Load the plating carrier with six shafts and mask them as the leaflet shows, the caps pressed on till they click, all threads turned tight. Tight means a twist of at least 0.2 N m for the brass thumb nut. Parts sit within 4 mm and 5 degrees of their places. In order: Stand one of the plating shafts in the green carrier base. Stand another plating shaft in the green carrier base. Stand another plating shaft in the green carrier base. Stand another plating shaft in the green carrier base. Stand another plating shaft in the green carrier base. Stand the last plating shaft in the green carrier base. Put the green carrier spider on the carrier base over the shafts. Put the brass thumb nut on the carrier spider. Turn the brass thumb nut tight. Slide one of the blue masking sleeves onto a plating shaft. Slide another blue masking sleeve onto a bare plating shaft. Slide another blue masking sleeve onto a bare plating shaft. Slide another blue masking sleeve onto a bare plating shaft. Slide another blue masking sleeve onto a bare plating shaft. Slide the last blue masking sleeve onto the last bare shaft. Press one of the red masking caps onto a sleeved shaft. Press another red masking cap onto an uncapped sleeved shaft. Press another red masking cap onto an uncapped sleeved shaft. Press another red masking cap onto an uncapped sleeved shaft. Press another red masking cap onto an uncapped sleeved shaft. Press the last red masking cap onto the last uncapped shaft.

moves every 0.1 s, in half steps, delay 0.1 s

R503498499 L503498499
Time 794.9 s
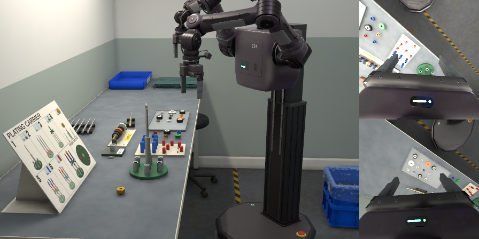C516 R501583830500600500552500415110e535504762 L512599679500600500552500415110e583517658

B499499502
B497498507
B495496514
B492494522
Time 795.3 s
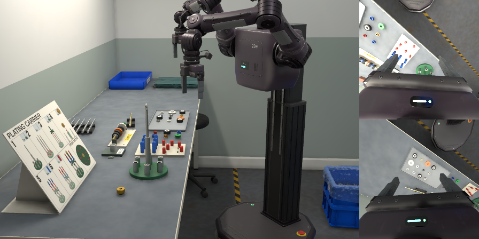C516 R500583829500600500554500416110e536504761 L514599678501600500554500416110e586517659

B489492529
B487490535
B485488541
B483486548
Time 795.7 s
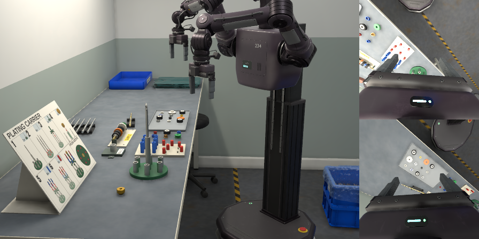C516 R496583824500600500562500422110e538504760 L526599675500600500562500422110e599517664

B481484554
B479482559
B477481563
R503500504 B476480568
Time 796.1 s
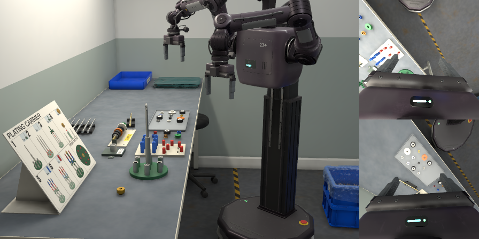C516 R490583814500600500575500434110e543504759 L546599672500600500575500434110e620517675

B475479572
B474477575
L501500503 B473476577
B472476580
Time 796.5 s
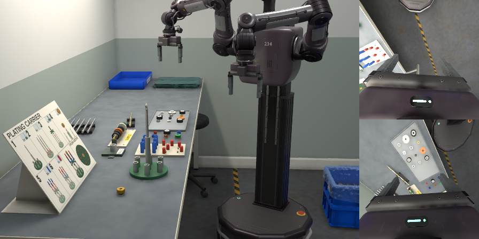C516 R486583800500600500588500453110e549504758 L572599675500600500588500453110e643517695

B472476581
B471475582
B471475583
B471475583
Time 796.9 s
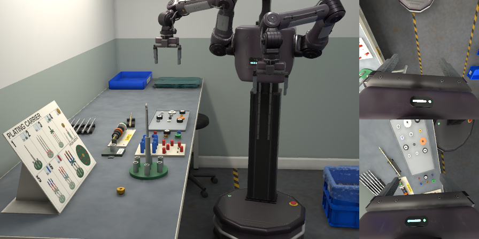C516 R484583784500600500597500477110e556504760 L599599685500600500597500477110e663517722

B472475581
B472476579
B473476577
B474477574
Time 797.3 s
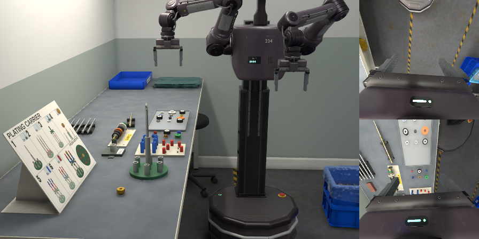C516 R486583768500600500600500502110e562504762 L622599700500600500600500502110e675517752

B475479572
B476480568
B478481563
B480483557
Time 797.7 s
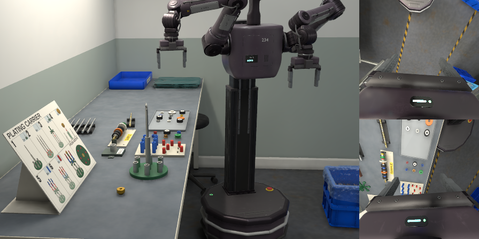C516 R491583756500600500597500523110e567504766 L638599718500600500597500523110e680517779

B482485552
B483486547
B485488541
B487490534
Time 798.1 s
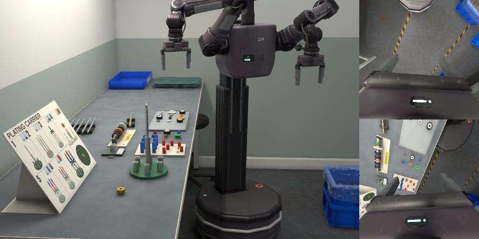C516 R496584747500600500593500537110e569504769 L647599731500600500593500537110e679517799

B490492527
B493494521
B495497514
hold
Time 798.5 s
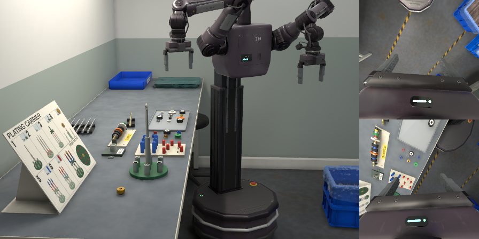C516 R499584744500600500590500543110e571504770 L650599738500600500590500543110e678517807

hold
hold
hold
hold
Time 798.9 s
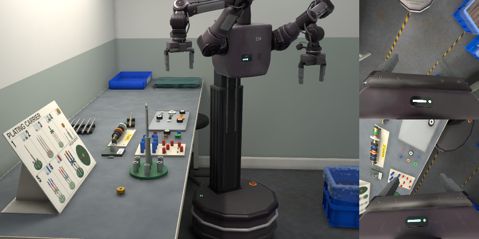C516 R499584744500600500590500543110e571504770 L651599738500600500590500543110e678517808

hold
R496498503
R484496496500496504500
R462492487498492508500
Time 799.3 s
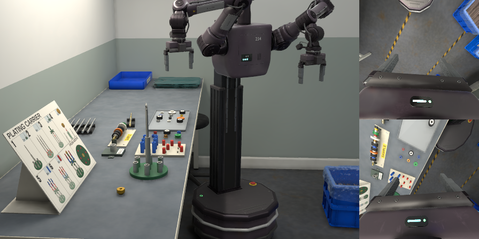C516 R497583744499600500590501544110e570504770 L651599738500600500590500543110e678517808

R437488479499488511500e471510460
R413486473501482516500e460516446
R389484470504478522500e452522439
R371480472507474526500e444530435
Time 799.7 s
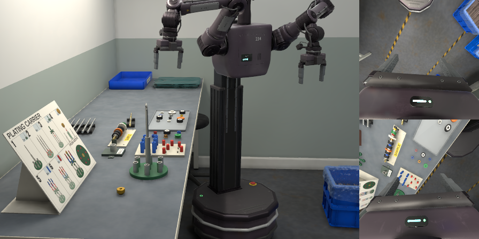C516 R479580737487599501583511555110e561507759 L651599738500600500590500543110e678517808

R359476477510470528500e436538433
R352472482516466531500e430546435
R347470487519464532500e427552440
R351470493524464532500e426556446
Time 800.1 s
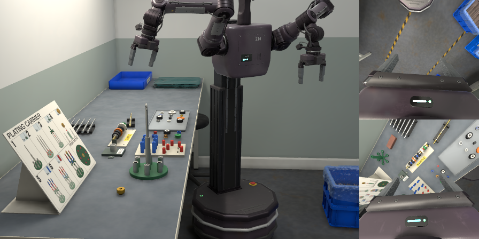C516 R446575733465594506563519575110e545516745 L650599738500600500590500543110e678517808

R360470500527464530500e428556456
R377472504529466526500e434554466
R393474506529468522500e441552474
R413478507527472518500e448544482
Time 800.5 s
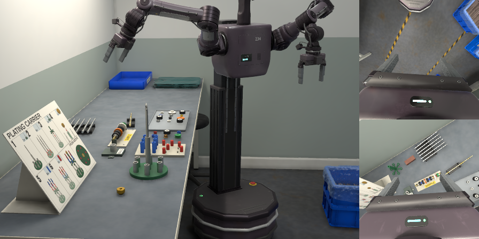C516 R419570732446583514538509592110e529527738 L650599738500600500590500543110e678517808

R436482507522480514500e463534490
R459486506515488510500e477524493
R479492505508494506500
hold
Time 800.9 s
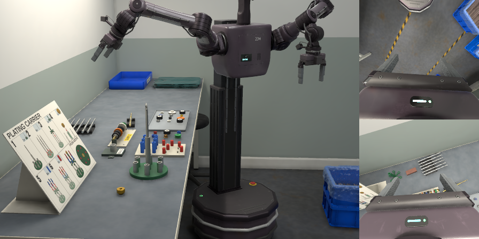C516 R408567733438577518528500596110e523532736 L650599738500600500590500543110e678517808

hold
hold
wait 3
R502496505
R504496506
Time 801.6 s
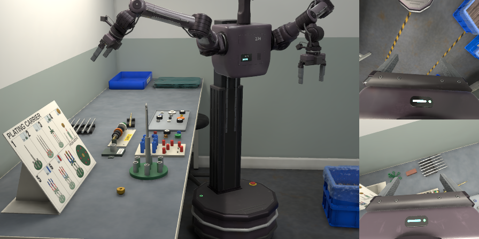C516 R408567733438576518528500596110e523532736 L651599738500600500590500543110e678517808

hold
hold
hold
R500506504e500508500 L501506503e496510495
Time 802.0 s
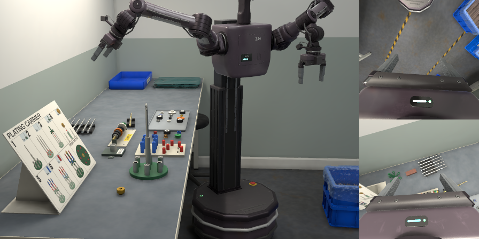C516 R408567733438576518528500596110e523532736 L651599738500600500590500543110e678517808

R500520504e500522500 L501520503e496524495
R501532503e500536500 L501534503e496538495
R502538501e500542500 L501540503e496542495
R501532503e500538500 L501534503e496538495
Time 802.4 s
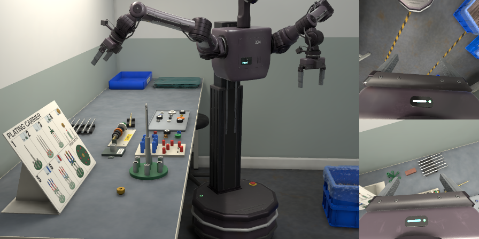C516 R408574733438576518528500596110e523539736 L651606738500600500590500543110e678524808

R502518505e500524500 L501520503e496524495
R502504505
L502498505
hold
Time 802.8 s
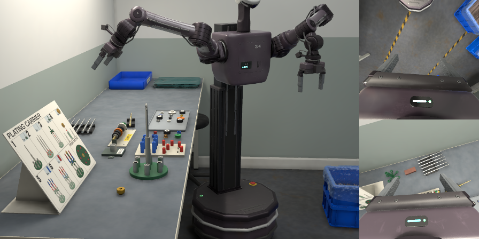C516 R408576734438576518528500596110e523542736 L651609738500600500590500543110e678527808

L501500503
hold
R501498503500498500460
R501498503500498500460
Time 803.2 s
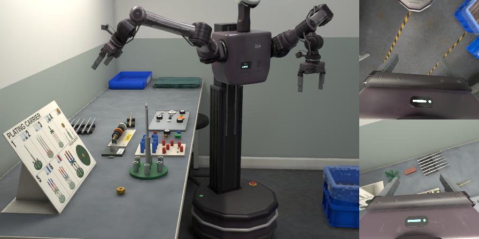C516 R408577733438576518527500596110e523542736 L651609738500600500590500543110e678527808

R500498504500500500460
hold
R501498503498500499460
R503498504498500499460
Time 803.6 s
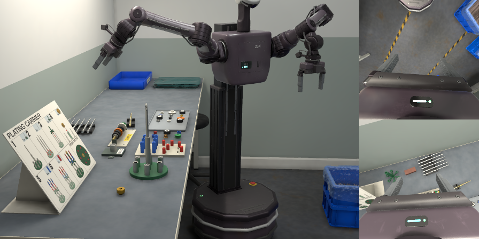C516 R408577733438577517527500596076e523542737 L651609738500600500590500543110e678527808

R503498504500500500460
R501498503500500500460
R501498503500500500460
R500498504500500500471
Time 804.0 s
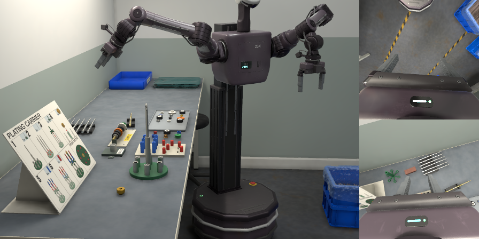C516 R408577733438577517527500596033e523541737 L651609738500600500590500543110e678527808

hold
hold
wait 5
R501510512496504500500
R498524521489510499500
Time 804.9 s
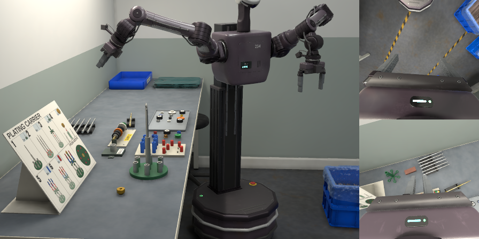C516 R408577734438577517527500596018e523542736 L651609738500600500590500543110e678527808

R492544537479516498500
R488562550472524497500
R485576560467528494500
R485584564463530494500
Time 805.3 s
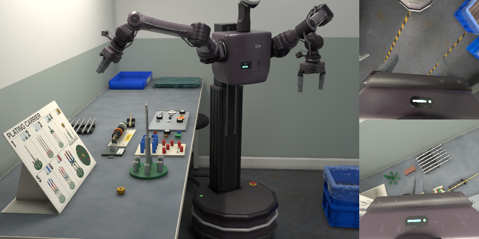C516 R406588742442581513541515590018e519542737 L651609738500600500590500543110e678527808

R483586568463532494500
R484584566463532494500
R484584566462532496500
R484586566462534496500
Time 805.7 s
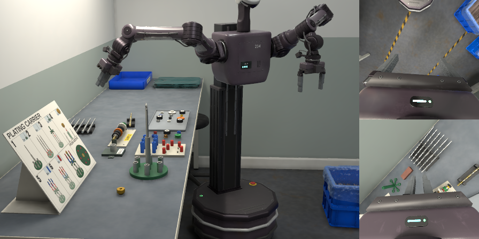C516 R402608756448585502562536569018e509541741 L651609738500600500590500543110e678527808

R484586566463534494500
R483584568463532494500
R481582567462532496500
R482582565462532496500
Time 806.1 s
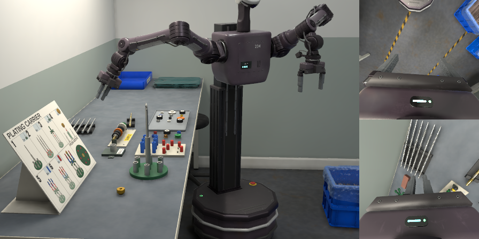C516 R398627771450586490578549538018e493542750 L651609738500600500590500543110e678527808

R481578558466528496500
R481572551471524496500
R483558536479518496500
R485542524488512498500
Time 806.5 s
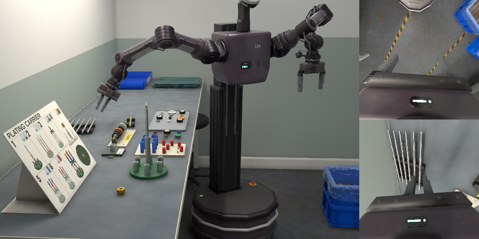C516 R394645782450584479585552509018e479550760 L651609738500600500590500543110e678527808

R489524512493506501500
R493512505
R496504503
hold
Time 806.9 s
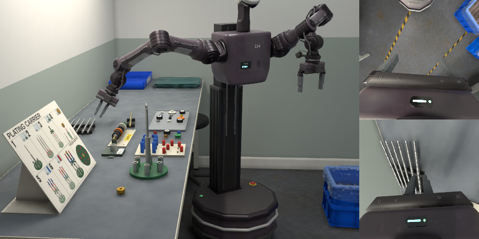C516 R391650784450583477585552503018e477553762 L651609738500600500590500543110e678527808

hold
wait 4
R497504501
R493510501
R486520502
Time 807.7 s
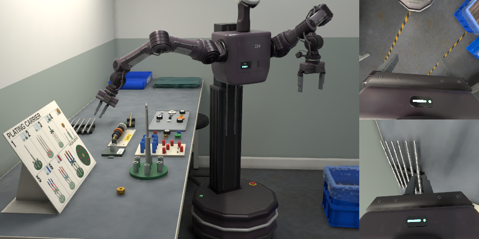C516 R391651784450583477585552503018e476553762 L651609738500600500590500543110e678527808

R479530501
R479534501
R481532502
R486522502
